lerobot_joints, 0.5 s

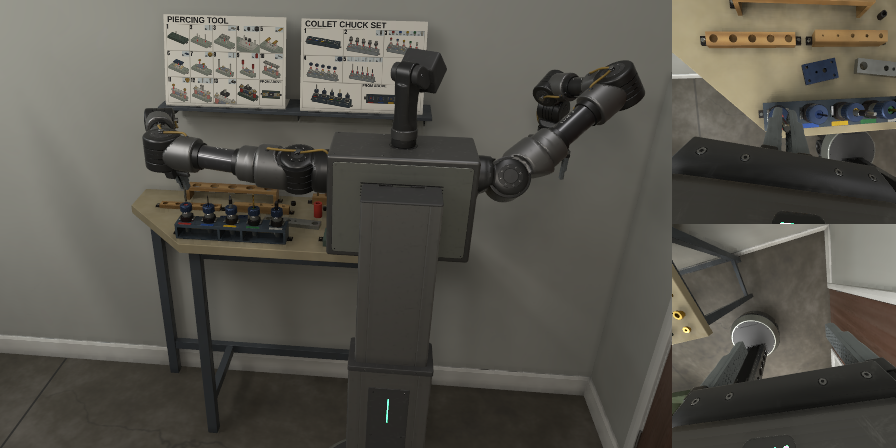R joints -33 131 31 111 -68 28 139, 452 -442 289, 0 0 -100, 0 -100 0, 110. L joints 112 86 -110 72 -69 13 -116, 458 707 183, 41 -11 -91, -25 -97 0, 7. Torso joints 839. Base. Camera -1379 35 1032, 88 8 -46, 10 -100 1
{"right_j1.pos": -32.8, "right_j2.pos": 130.7, "right_j3.pos": 30.8, "right_j4.pos": 111.1, "right_j5.pos": -68.3, "right_j6.pos": 27.5, "right_j7.pos": 138.7, "right_grip.pos": 100, "left_j1.pos": 111.7, "left_j2.pos": 85.7, "left_j3.pos": -110.3, "left_j4.pos": 72.1, "left_j5.pos": -69.5, "left_j6.pos": 12.6, "left_j7.pos": -115.9, "left_grip.pos": 7, "t1.pos": 839.4, "forward.pos": 0.0, "left.pos": 0.0, "turn_left.pos": 0.0}

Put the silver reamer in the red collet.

{"right_j1.pos": -32.8, "right_j2.pos": 130.8, "right_j3.pos": 30.8, "right_j4.pos": 111.1, "right_j5.pos": -68.3, "right_j6.pos": 27.5, "right_j7.pos": 138.7, "right_grip.pos": 100, "left_j1.pos": 110.3, "left_j2.pos": 85.6, "left_j3.pos": -110.9, "left_j4.pos": 71.8, "left_j5.pos": -67.5, "left_j6.pos": 13.1, "left_j7.pos": -115.8, "left_grip.pos": 0, "t1.pos": 839.4, "forward.pos": 0.2, "left.pos": 0.0, "turn_left.pos": 0.0}
